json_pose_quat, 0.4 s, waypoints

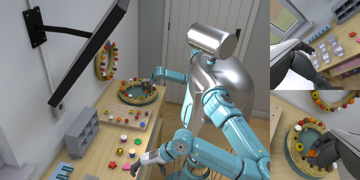R 358 -405 81, 1 0 -100, 72 -70 1, 20, tips 15 29 124, 23 64 125, 6 65 126. L 323 441 273, 0 0 -100, -100 0 0, 96, tips 15 12 123, 21 -106 124, 4 -106 125. Base. Camera 333 990 1026, 6 -83 -56, -100 -7 -1
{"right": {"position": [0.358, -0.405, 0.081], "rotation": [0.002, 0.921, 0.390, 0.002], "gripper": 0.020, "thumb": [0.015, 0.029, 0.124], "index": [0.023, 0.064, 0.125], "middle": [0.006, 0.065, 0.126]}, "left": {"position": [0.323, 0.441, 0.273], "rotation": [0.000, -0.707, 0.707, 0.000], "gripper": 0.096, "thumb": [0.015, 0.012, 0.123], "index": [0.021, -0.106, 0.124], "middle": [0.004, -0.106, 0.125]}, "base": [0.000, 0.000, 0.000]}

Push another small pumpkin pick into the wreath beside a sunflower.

{"right": {"position": [0.355, -0.404, 0.051], "gripper": 0.000, "thumb": [0.017, 0.053, 0.115], "index": [0.022, 0.052, 0.121], "middle": [0.006, 0.052, 0.119]}, "left": {"position": [0.323, 0.441, 0.272]}}
